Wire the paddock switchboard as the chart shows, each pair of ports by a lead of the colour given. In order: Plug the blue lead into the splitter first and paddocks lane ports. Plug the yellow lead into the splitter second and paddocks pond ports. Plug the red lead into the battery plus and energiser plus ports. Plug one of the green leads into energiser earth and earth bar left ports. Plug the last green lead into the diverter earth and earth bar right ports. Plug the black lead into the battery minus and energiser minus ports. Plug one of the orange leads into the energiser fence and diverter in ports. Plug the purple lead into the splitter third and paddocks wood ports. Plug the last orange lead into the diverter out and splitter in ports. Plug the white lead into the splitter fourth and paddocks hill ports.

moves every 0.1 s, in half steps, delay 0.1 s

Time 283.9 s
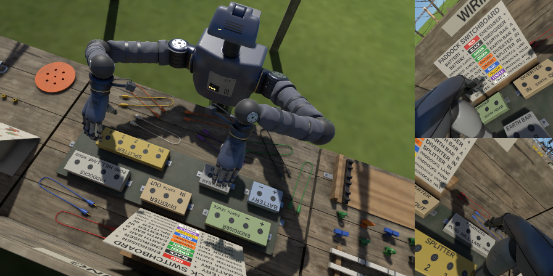C564 R426705358500600500466500406096t515488623i521606624m504606625r487607622l472604602e406701442 L528694319500600500534500594096t515512623i521394624m504394625r487393622l472396602e611678346

hold
Rm500498500
Ri498500500m500481499r500489501l500498501
Ri496500500m500456485r500458494l502476507
Ri495500500m502445462r502437467l506446496
Rm502459456r503449447l507439468
Ri498500500m502482469r502477457l505461455
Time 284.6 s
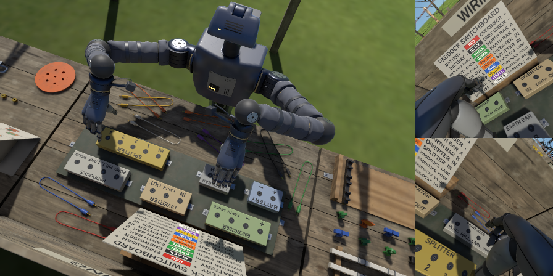C564 R426705358500600500466500406076t515488623i517605624m505553599r488550603l476563606e406701442 L528694319500600500534500594096t515512623i521394624m504394625r487393622l472396602e611678346

Rl501488464
Rm500499494r500500496l500500486
Rm500500495r500500498l500502495
Rr500500498l500501497 Lm500502500
Rr500500498 Li498500500m500519499r500511501l500502501
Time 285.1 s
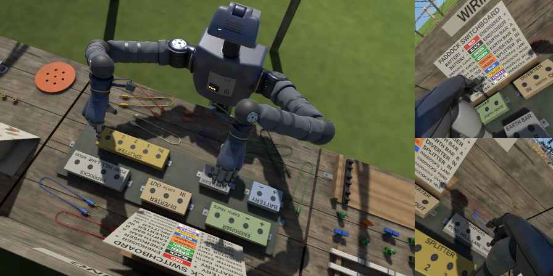C564 R426705358500600500466500406072t515488623i516605624m506544575r490540570l478539562e406701442 L528694319500600500534500594096t515512623i521394624m504394625r487393622l472396602e611678346

Rr500500498l501500498 Li496500500m500544485r500542494l502524507
Rr500500498l501500499 Li495500500m501555462r502563467l506554496
Lm502541456r503551448l507561468
Rr500500498 Li498500500m502518469l505539455
Lm501504487l501511465
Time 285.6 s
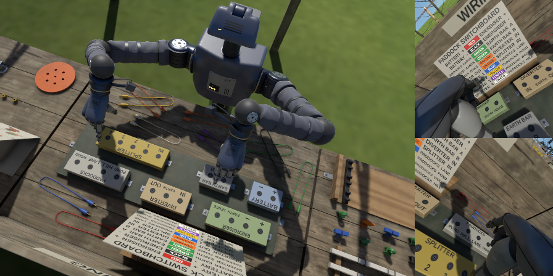C564 R426705358500600500466500406072t515488623i516605624m506544574r490540567l479539559e406701442 L528694319500600500534500594072t515512623i516396624m505455585r490460581l478459587e611678346

Lm500501494l500499484
Lm500500495r500499495l500499494
Ll501500497
R502500500498500498500
R506500498498502494500
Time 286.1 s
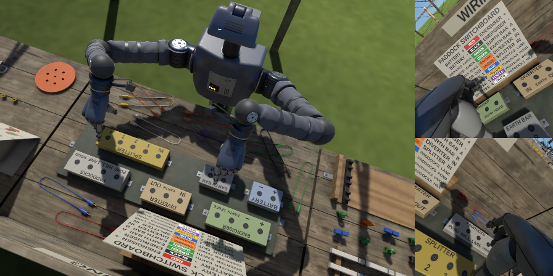C564 R426705358500600500466500406072t515488623i516605624m506544574r490540566l479539559e406701442 L528694319500600500534500594072t515512623i515394624m506456574r490460567l479461560e611678346

R510500496496504490500
R514502495495506486500e500496506
R518502493493508482500e497498514
R522500493491510478500e497502512
R526500491491510472500e497502514
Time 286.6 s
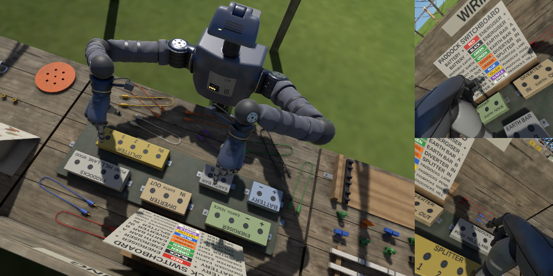C564 R430705357513599495461500408072t515488623i516605624m506544574r490540566l479539559e406701443 L528694319500600500534500594072t515512623i515394624m506456574r490460566l479461560e611678346

R528498489489512466500e497502518
R530494489490514462500e497502518
R534492491492516458500e497502518
R536490492492520452500e497500524
R538486492492522446500e497502526
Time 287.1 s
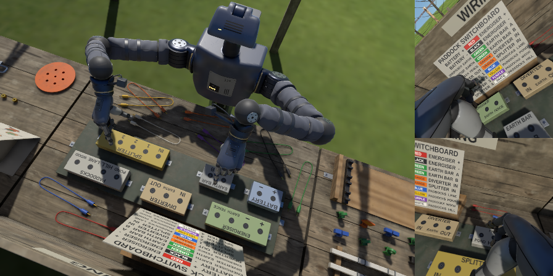C564 R440703353544588483450508414072t515488623i515605624m506544574r490540566l479539559e405701447 L528694319500600500534500594072t515512623i515394624m506456574r490460566l479461560e611678346

R536480492493522440500e497506526
R534476493495524434500e499502526
R532472493499526428500e499502526
R526466493501528422500e499504528
R520462495505528418500e499506526
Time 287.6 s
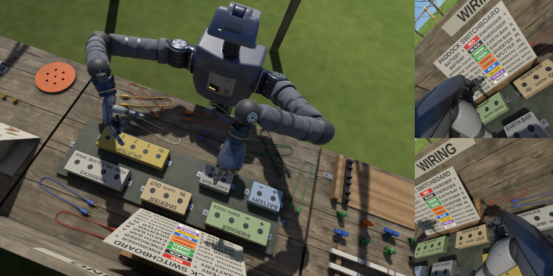C564 R451695351581547464445538425072t515488623i515605624m506544574r490540566l479539559e404702454 L528694319500600500534500594072t515512623i515394624m506456574r490460566l479461560e611678346

R512458497508528412500e499510530
R502456496510530406500e501506530
R488454497514530403500e501508534
R478456499516528397500e500512536
R466460499519526391500e503510534
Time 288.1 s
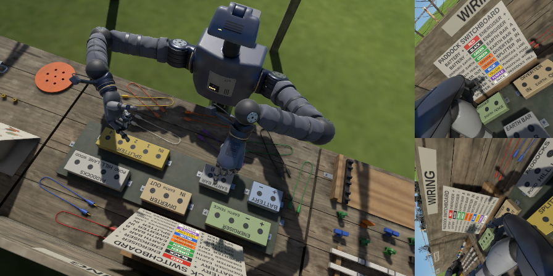C564 R452681349578478442480580443072t515488623i515605624m506544574r490540566l479539559e404704462 L528694319500600500534500594072t515512623i515394624m506456574r490460566l479461560e611678346

R452466498519526389500e503512534
R440472501519524385500e505514534
R430482503519522381500e505514534
R422486507517520375500e507514532
R426478505511514370500e505508522
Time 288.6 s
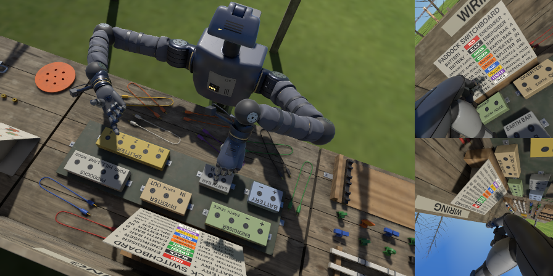C564 R433672348510439422557568454072t515488623i515605624m506544574r490540566l479539559e405707471 L528694319500600500534500594072t515512623i515394624m506456574r490460566l479461560e611678346

R444454500501508380500
R468438493492506400500
R485440487492506414500
R491454486497504418500
R491470486503504420500e498480464
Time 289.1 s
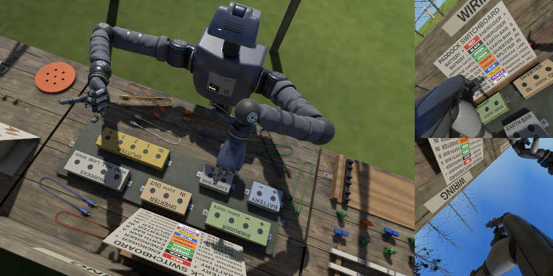C564 R420660346450460423586490449072t515488623i515606624m506544574r490540566l479539559e405706470 L528694318500600500534500594072t515512623i515394624m506456574r490460566l479461560e611678346

R493492486509504422500e498488464
R501516480517506427500
R513536473527508433500
R527556467536512443500
R537576472546512454500
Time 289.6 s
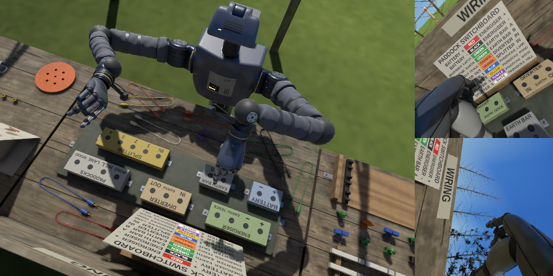C564 R419665341435514426559448438072t515488623i515605624m506544574r490540566l479539559e405700460 L528694319500600500534500594072t515512623i515394624m506456574r490460566l479461560e611678346

R545584482550512460500e506474444
R550586496553512466500
R556586510557510472500
R559580525557508480500
R561574535557506484500
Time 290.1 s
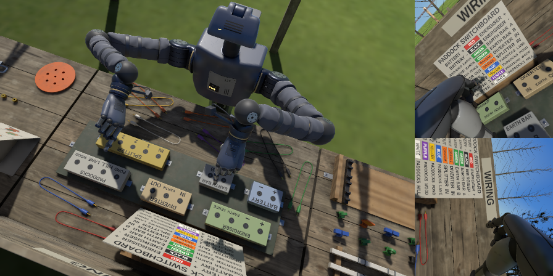C564 R433690340441565453537470412072t515488623i515606624m506544574r490540566l479539559e407692446 L528694318500600500534500594072t515512623i515394624m506456574r490460566l479461560e611678346

R552566544555508484500
R530552549547516478500
R496532544531530467500e506480504
R465512531514544459500e501480530
R449502520502548456500e496488540
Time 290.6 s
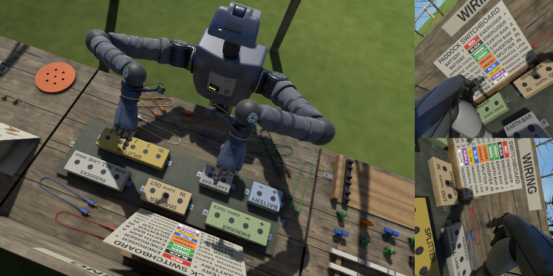C564 R440705353455589492518500402072t515488623i515606624m506544574r490540566l479539559e410686439 L528694318500600500534500594072t515512623i515394624m506456574r490460566l479461560e611678346

R451498516498544458500e496492538
R457498512496540464500e497496534
R464496510495534470500e497500528
R470496511497528474500e497502524
R474496509497524478500e497502520
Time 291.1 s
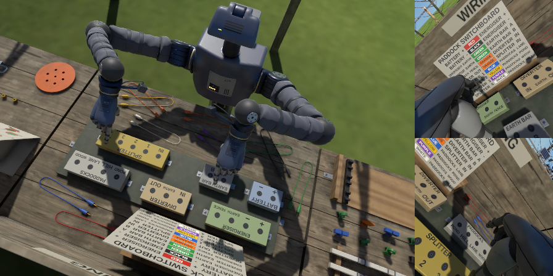C564 R430705357487599501480498402072t515488623i515606624m506544574r490540566l479539559e409684449 L528694318500600500534500594072t515512623i515394624m506456574r490460566l479461560e611678346

R480498507497520484500e499500516
R486498505499514488500e499500512
R492500502498508492500e500500506
hold
R500500500
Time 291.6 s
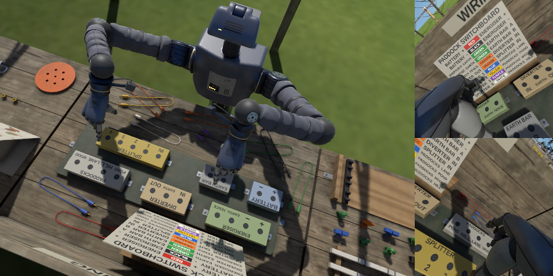C564 R426705358500600500466500406072t515488623i515606624m506544574r490540566l479539559e409685453 L528694319500600500534500594072t515512623i515394624m506456574r490460566l479461560e611678346

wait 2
L502494496498496496500t500495501i500505501
L502490490498490490500t500488501i500511501
L505502482499484484500t500488501i500513501
L509522472497478478500t500487500i500513500
L516540465497474478500t500488500i500513500e476482505
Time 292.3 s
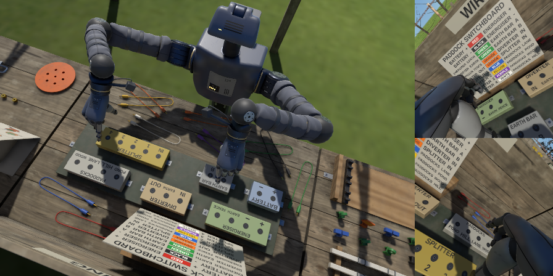C564 R426704358500600500466500406072t515488623i515606624m506544574r490540566l479539559e409685453 L529693316507600499527499596056t515502624i516405625m506456574r490460566l479461560e607676346

L518548459499474478500t500487500i500513500e478484505
L522552457499476480500t500487500i500513500e478492501
L522552457499478480500t500489500i500512500e478492501
L520544463499482484500t500490500i500510500e482496499
L513532473498488490500t500492500i500504500e486502497
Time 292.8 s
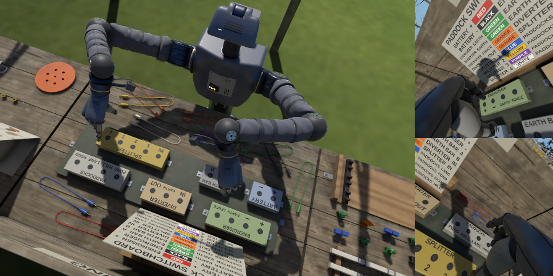C564 R426705358500600500467500406072t515488623i515606624m506544574r490540566l479539559e409685453 L535706306527596502504497600027t515483624i516426625m506456574r490460566l479461560e601673347

L509518486500494494500t500499500i500504500e492506496
L502506496t501483496i502520495m500500498r500500498l500500498
L500500500t500497499i500503499m500500501r500500499l500500499
Lt501480495i502516495m500500499r500500498l500499498
Lt499506502i498489503m500500501r500500501l500500501 B501500500
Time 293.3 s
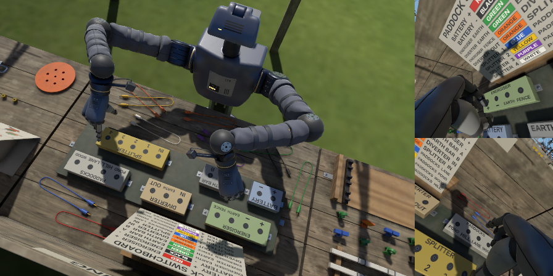C564 R426705358500600500467500406072t515488623i515606624m506544574r490540566l479539559e409684453 L537710302532595504498497600004t516469623i517442623m506456573r490460565l479461559e599673346

B510500500
Li498488503m500500501 B525500500
L498504494500500500500 B539500499
B547500499
B548500499
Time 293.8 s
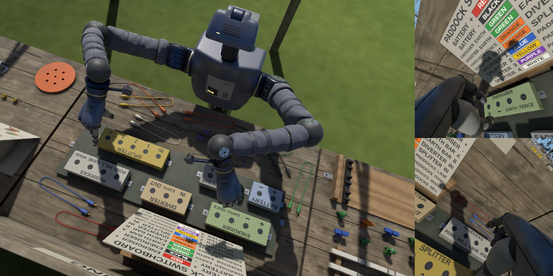C564 R423704350500600499466499406072t515488623i515606624m506544574r490540566l479539559e405684444 L534710294531595503498497600015t515474624i515432626m506456574r490460566l479461560e596673337

B540500499
B525500499
B508500498
B500500492
B498500482
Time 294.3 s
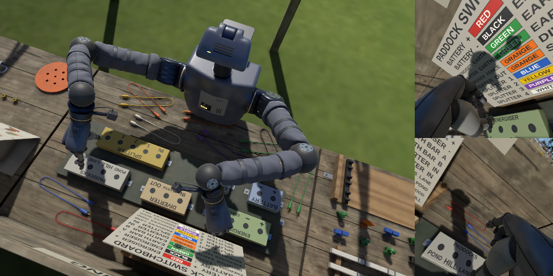C564 R416705333500600500466500406072t515488623i515606624m506544574r490540566l479539559e400684428 L527711276532595504499496600016t515475625i515432626m506456574r490460566l479461560e589673321

B499500470
R494504498 L494502496 B500500460
R496502502500502500500 L494500498 B501500451
B500500443
R500498504 L500498504 B500500435
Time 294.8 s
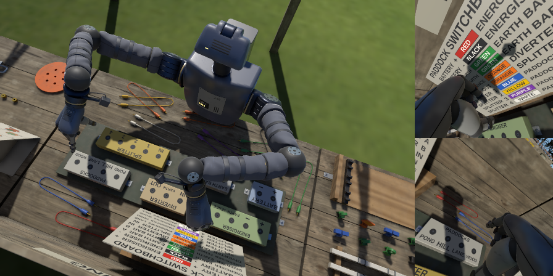C564 R406705349500600500455500411072t515488623i515606624m506544574r490540566l479539559e401685445 L509710279532595500511497599016t515475625i515432626m506456574r490460566l479461560e576673316

B500500429
L498500502 B500500425
B500500422
B500500421
R502498502 B500500421
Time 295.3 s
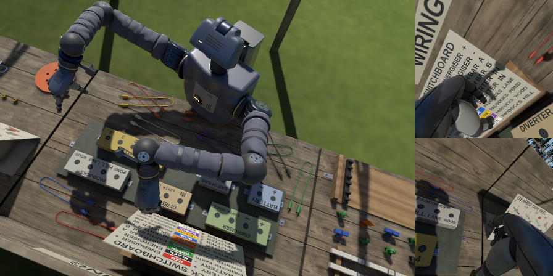C564 R389705387500600500432500426072t515488623i515606624m506544574r490540566l479539559e410685481 L469710292531595491537497593016t515475625i515432626m506456574r490460566l479461560e544673309

B500500422
B500500425
B500500430
B500500436
L502500498 B500500443
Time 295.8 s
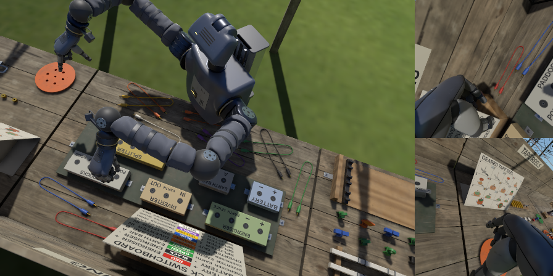C564 R383705430500600500414500449072t515488623i515606624m506544574r490540566l479539559e430685515 L433710317527595483562497579016t515475625i515432626m506456574r490460566l479461560e509673312

B500500452
R500500498 B500500462
R500500496 B500500472
L502500496 B500500482
R500500496
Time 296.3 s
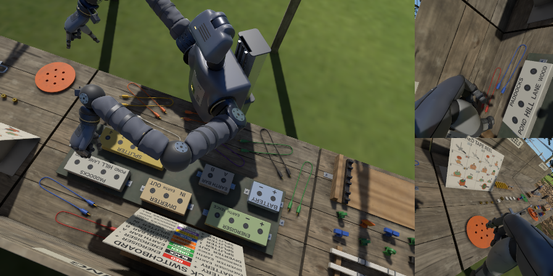C564 R386705456500600500407500464072t515488623i515606624m506544574r490540566l479539559e445685531 L416710336524595478574497567016t515475625i515432626m506456574r490460566l479461560e490673318

L502500496
hold
hold
hold
hold
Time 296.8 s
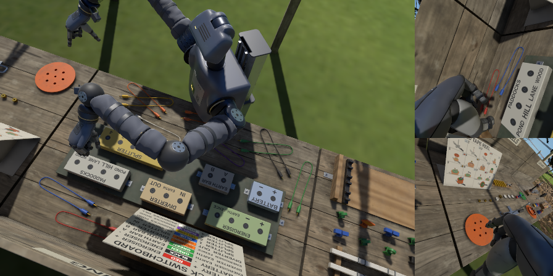C564 R386705457500600500406500465072t515488623i515606624m506544574r490540566l479539559e447685532 L415710337523595478575497566016t515475625i515432626m506456574r490460566l479461560e489673318

L493520482496494496500
L486542461490486492500
L476564445487480487500
L471576435487476485500
L471582431487476485500
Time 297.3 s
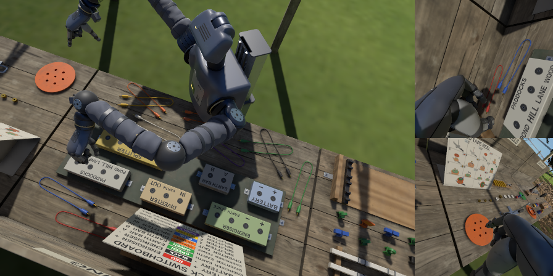C564 R386705457500600500406500465072t515488623i515606624m506544574r490540566l479539559e447684532 L412718329530592475568497573016t515475625i515432626m506456574r490460566l479461560e485677320

L471582429485478485500e459544524
L471582429485480485500e457548530
L473582433487482487500e455558532
L475582439489484488500e458564536
L478576447490488490500
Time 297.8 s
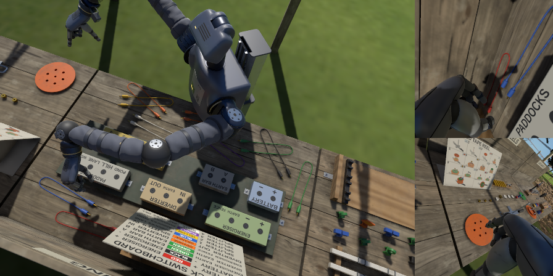C564 R386705458500600500406500465072t515488623i515606624m506544574r490540566l479539559e447684532 L405740310549583472551498586016t515475625i515432626m506456574r490460566l479461560e473691327

L486562463494494494500
L491548478
L496526490
hold
L500500500498500500500
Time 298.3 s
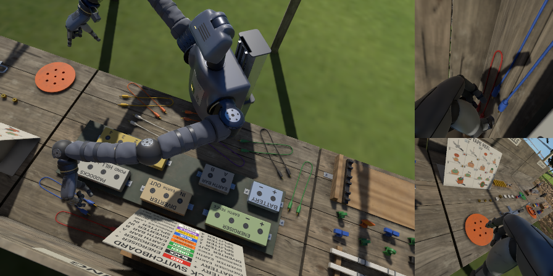C564 R386705458500600500406500465072t515488623i515606624m506544574r490540566l479539559e447684532 L402755301555579472546499589016t515475625i515432626m506456574r490460566l479461560e467703333

hold
hold
L498518500
L498538500500502502500
L498544502
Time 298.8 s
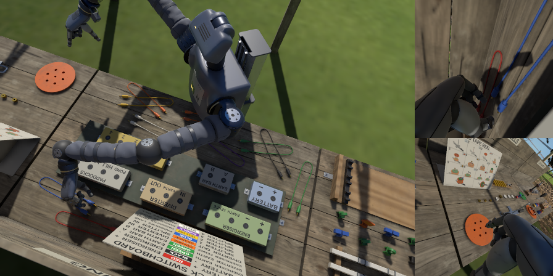C564 R386705458500600500406500465072t515488623i515606624m506544574r490540566l479539559e447684532 L402756301555578471546500589016t515475625i515432626m506456574r490460566l479461560e466704333

L500534500
L500524500
L500516500
L500508500
hold
